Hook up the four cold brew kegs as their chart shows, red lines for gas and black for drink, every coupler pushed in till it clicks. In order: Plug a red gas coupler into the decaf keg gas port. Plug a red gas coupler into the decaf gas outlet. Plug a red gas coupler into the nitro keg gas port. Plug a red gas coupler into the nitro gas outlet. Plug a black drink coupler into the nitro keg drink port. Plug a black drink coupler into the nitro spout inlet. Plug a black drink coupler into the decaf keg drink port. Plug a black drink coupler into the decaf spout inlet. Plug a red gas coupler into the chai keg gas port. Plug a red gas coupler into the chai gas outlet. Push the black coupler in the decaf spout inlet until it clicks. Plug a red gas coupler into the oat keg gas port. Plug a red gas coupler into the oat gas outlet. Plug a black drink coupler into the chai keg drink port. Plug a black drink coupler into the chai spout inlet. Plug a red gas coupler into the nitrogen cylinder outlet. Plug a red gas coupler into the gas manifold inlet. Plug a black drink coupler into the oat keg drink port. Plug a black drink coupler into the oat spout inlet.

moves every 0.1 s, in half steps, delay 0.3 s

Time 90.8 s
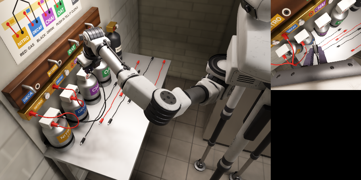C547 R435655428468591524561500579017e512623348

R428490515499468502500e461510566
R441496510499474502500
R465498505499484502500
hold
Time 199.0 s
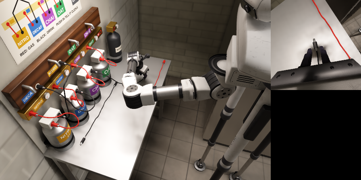C547 R504742507524591532580500440028e491671400

R502506504
hold
R500500500500500500472
hold
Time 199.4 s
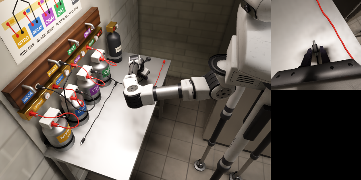C547 R505747509524591533581500441028e492674401

hold
hold
hold
hold
hold
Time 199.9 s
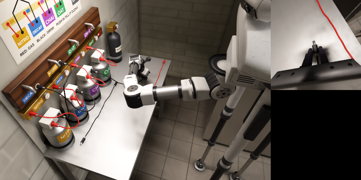C547 R505747509524591533581500441017e492674401

hold
R496474495500494500500
R493446493500488500500
R491420489502482501500e491450474
R489412488500476500500
R488406489500468500500
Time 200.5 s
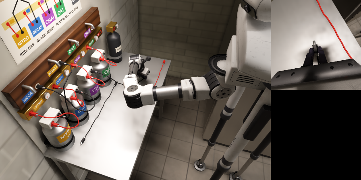C547 R504740508522591534584500445017e491672400

R488406489500462500500
R488408489500460500500
R488408489500460500500
R487410491500462500500e502432487
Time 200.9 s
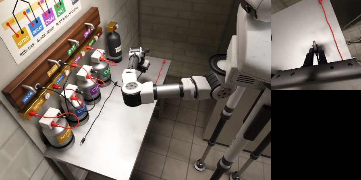C547 R502724506515591538593501462017e490661394

R487410491500462500500e504430488
R487410491501460498500e506432487
R487410491501460498500e508438489
R481414492500460500500e510438492
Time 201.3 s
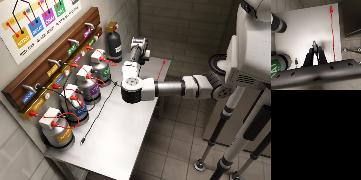C547 R500705504504592540599501489017e490648390

R475414494500460500500e511440498
R468420497500460500500e512442504
R460422498500460500500e513446506
R452428503500462500500e512452514
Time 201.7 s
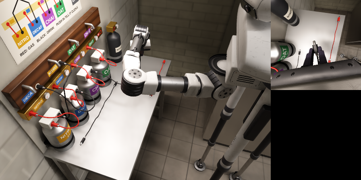C547 R496688502493591540599500517017e492636389

R445430505500460500500e513454519
R440434509500460500500e509466526
R434436510502460501500e503486531
R431440510500460500500e501492537
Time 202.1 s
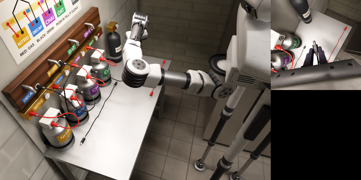C547 R487673502483591537590500543017e495626391

R429444511499460502500e500498542
R427450510499460502500e499502546
R424458510500460503500e503496548
R420466512502460501500e508486552
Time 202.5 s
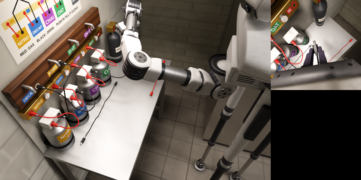C547 R474661504474592530575500566017e495623398

R416470514500460503500e507494559
R415480516500462503500e504512564
R416490514500464500500
R426494511500468500500
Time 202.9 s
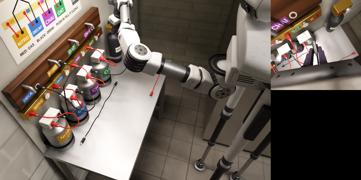C547 R458653506466592522554500584017e496622408

R441494510500474503500
R465494507500484503500
hold
R497500500
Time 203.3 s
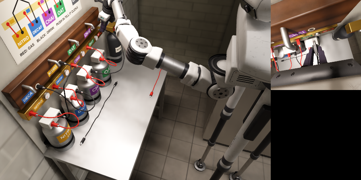C547 R443651509462592514534500594017e498624421

hold
hold
hold
hold
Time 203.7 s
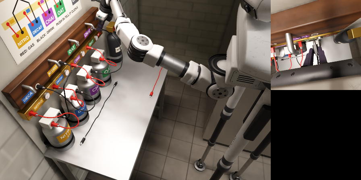C547 R441651509462591513531500595017e498624423

R494502508501500506500
R488502516503500510500
R484502516
R483500510
R488500504
hold
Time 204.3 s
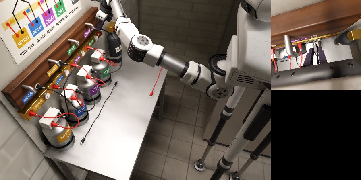C547 R440652512458590514532500595017e499625424

hold
hold
R494500501
R488500504
R483502507
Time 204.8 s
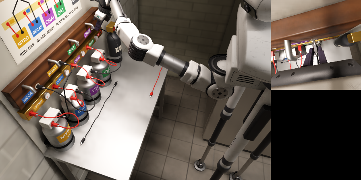C547 R438652512458590514531500595017e499625426

R480502508499500502500
R478500507
R478500507
R481500506
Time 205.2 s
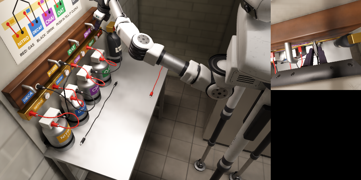C547 R436652513458590514531500595017e500626429

R481500506
hold
hold
R496500502
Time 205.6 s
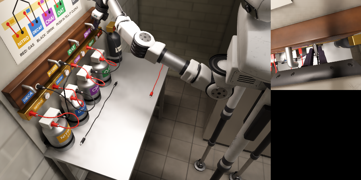C547 R434652514459590513531501595017e501626432

R504502498
R507500497e493492478
hold
R504500498
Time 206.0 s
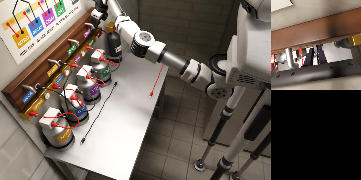C547 R434652514458590513531501595017e500626431

hold
hold
R506500499500500497511
hold
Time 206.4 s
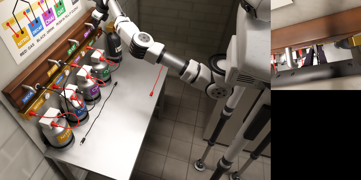C547 R434652514457589514532500595017e500625429

hold
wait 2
R498500499500500500500
R507488497500502500500
R519466494500506500500
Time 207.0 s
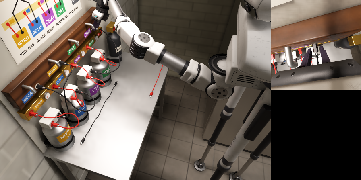C547 R434652514457589514532500595028e500625429

R539450490500510500500
R559446490500516503500
R578464494500520503500e495476445
R592490498502526501500e490484444
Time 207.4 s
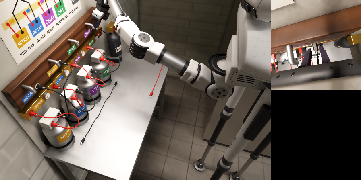C547 R437648513458589515534500594028e500623427

R601510503500528500500e489498446
R605518503500530500500e487506452
R609520506500530500500e490506461
R607520507501530498500e493508465
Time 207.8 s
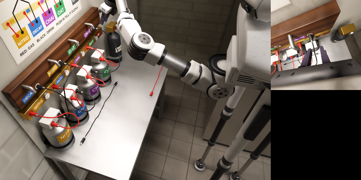C547 R455642512459588523550500587028e498620415

R605524508501530498500e493512475
R602530508502532501500e492514480
R600542511502532501500e489524488
R594550515500532500500e489528495
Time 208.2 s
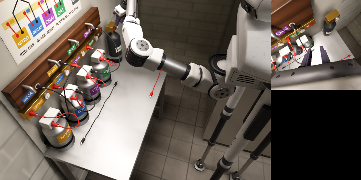C547 R474645513463588530564500577028e497621408

R588560518501532498500e489532502
R581570520501532498500e489536505
R575574521503530500500
R572578523502530501500
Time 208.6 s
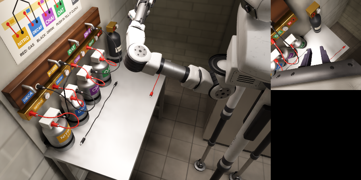C547 R493654515470587538579501561028e495626407

R569578524502530501500
R569578524500530500500e492542519
R570578522501530498500e495538521
R570578522503530500500
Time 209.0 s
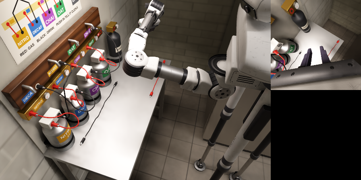C547 R508669519478587545590501543028e493635409

R567578523503530500500
R566578524502530501500
R562580527502530501500
R556582528503530500500e504546530
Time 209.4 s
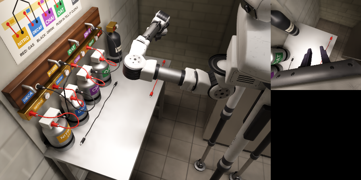C547 R522684524488586550597500524028e492643414

R545584529503528500500
R536586533503528500500
R528586537503528500500
R522588538501528498500e511548530
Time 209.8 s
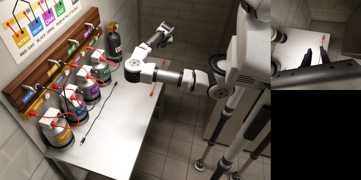C547 R534701530498585552600500503028e492653420

R518586537500526500500
R515586538502526501500
R512578535503524500500
R508564530503520500500
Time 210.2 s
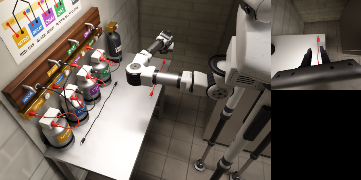C547 R539718537509585552599500484028e494663426

R506542519500514500500
R504520508
hold
R498500499
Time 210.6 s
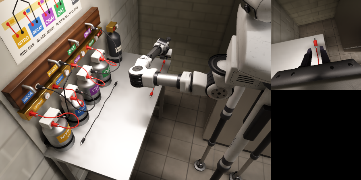C547 R541733544517584552595500469028e497672431

hold
hold
hold
hold
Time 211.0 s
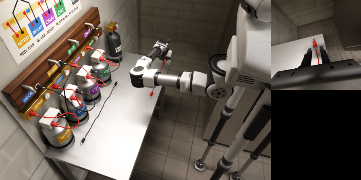C547 R541734544518584551594500467028e498672431

R501518508e504504508
R502538518500498500500e512518518
R503552524e515524523
R503552524e517526522
R504542522e515522518
R503532517e513518516
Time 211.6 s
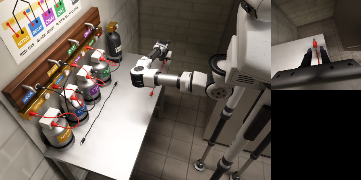C547 R542739546517584551595500468028e499675434

R503516510e506506509
hold
R500500500
R500500500500500500472
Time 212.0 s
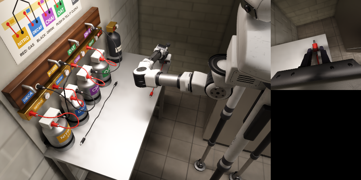C547 R542747550517584551595500468028e502678438

hold
hold
hold
hold
hold
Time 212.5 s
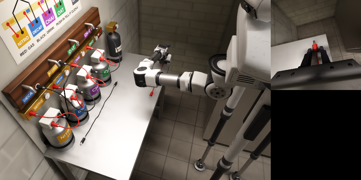C547 R542747550517584551595500468024e502678438

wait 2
R500474503
R500444507500498500500
R495418511502496501500
R488410511500492500500e490452503
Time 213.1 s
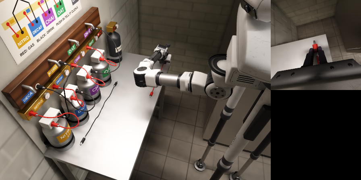C547 R543746550517584551595500468017e502677438

R473404510500488500500e488444499
R465400512500484500500e490442498
R460400511500482500500e493446500
R460400511500482500500e494444498
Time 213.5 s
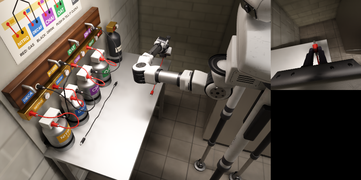C547 R539726553514584552597500474017e500668438

R460400511500482500500
R460398511500482500500
R460398511500482500500e502448504
R459400513500482500500e505442506
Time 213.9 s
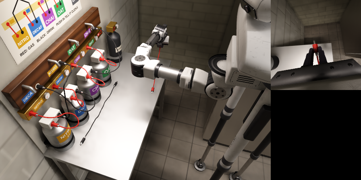C547 R532708555508584554599500485017e499657438

R458400512500480500500e507442505
R454406509500478500500e508444503
R445418505502470501500
R437438502502464501500
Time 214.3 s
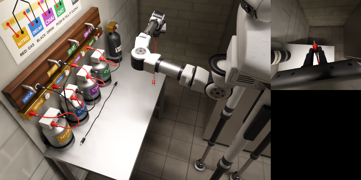C547 R524688557501584554600500498017e499647439

R434458500500460500500
R433476497500460500500
R437490495500460500500e506478502
R439498493500460500500e506480502
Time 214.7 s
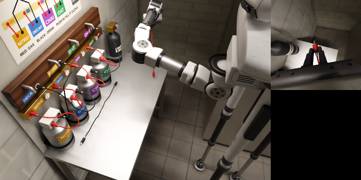C547 R512675557489584553598500521017e501638439

R440500492500460500500
R440504492502460501500
R440504492502460501500
R439504493500460500500
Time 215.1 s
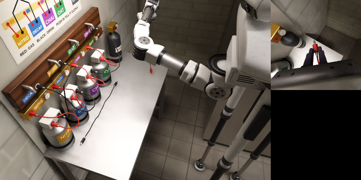C547 R500673556475584548588500547017e502635440

R439506493500460500500
R440508495500460500500e514494525
R440510495500460500500e516496526
R440508495499460502500e520498531
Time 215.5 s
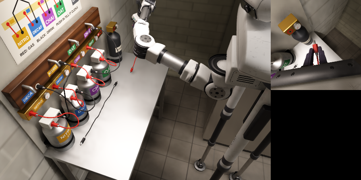C547 R487674555463584539572500569017e503635442

R442512496499460502500e522506535
R444512500502462501500e523510541
R450514499502466501500e522510538
R457512499502472501500
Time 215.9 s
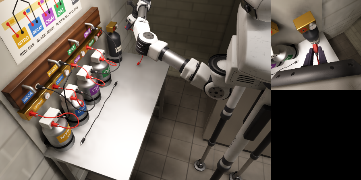C547 R476677554453584527550500586017e507635448

R474506499500482500500
R491502499
hold
hold
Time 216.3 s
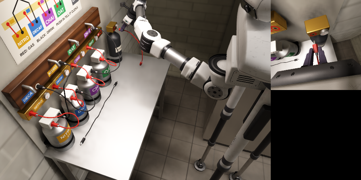C547 R467679554449584517532500595017e511637455

hold
hold
hold
R493502507498500499500
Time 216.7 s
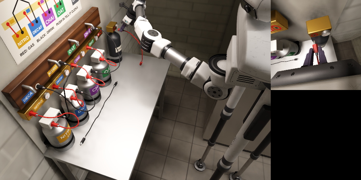C547 R467679554449584517532500595017e511637455

R486504512498498496500
R482504515
R484500508
R489500505
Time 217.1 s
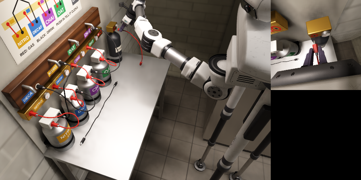C547 R466679555450585516531500595017e513637457

hold
R500500500
hold
hold
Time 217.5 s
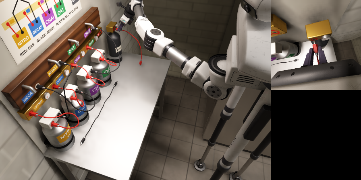C547 R464680556450585516531500595017e515638460

R494500501
R488500504
R483500507
R480500508
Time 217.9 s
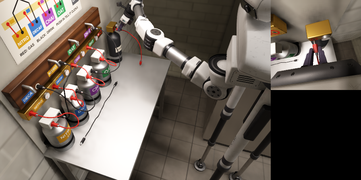C547 R463679556450585516531500595017e515638460

R477500508
R477500508
R479500505
R479500505
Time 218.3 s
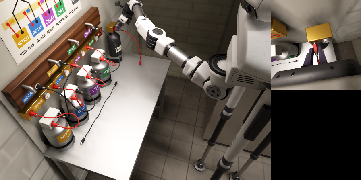C547 R461679557451586516531500595017e519640463

hold
hold
R496500499
R504500498
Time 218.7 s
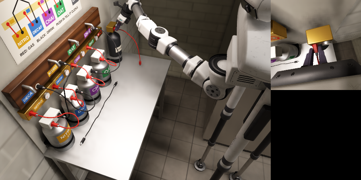C547 R459679558451586515531501595017e521640466

R505500496
hold
hold
hold
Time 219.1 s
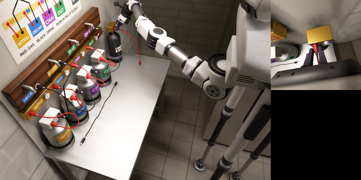C547 R459679558450585517531500595017e518640463

hold
hold
hold
hold
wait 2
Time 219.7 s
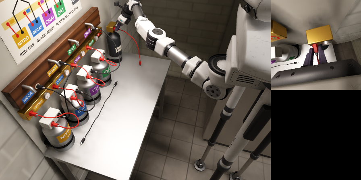C547 R459679558449585517531500595017e518640463

hold
R505498496498498499511
hold
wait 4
R507490497500506497500
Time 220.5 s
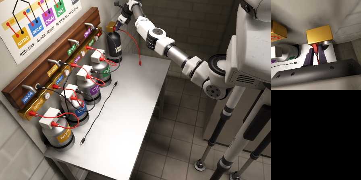C547 R460680557449585516531500595023e518640463

R522468493499518494500
R534452487499528492500
R542452486498534489500e466470454
R542468486498536486500e469476456
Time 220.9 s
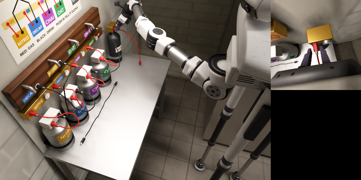C547 R461678557451585517533500594028e516638460

R542486488498538486500e472486460
R540502489495538487500
R540510489494538488500
R538514488494538488500
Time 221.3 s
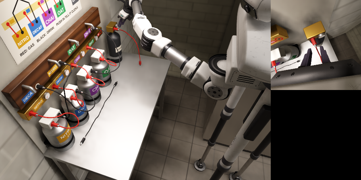C547 R469670554463589526554498584028e510633451

R538514488494538488500
R538514488494538488500
R540512489492538490500
R538514488490538490500
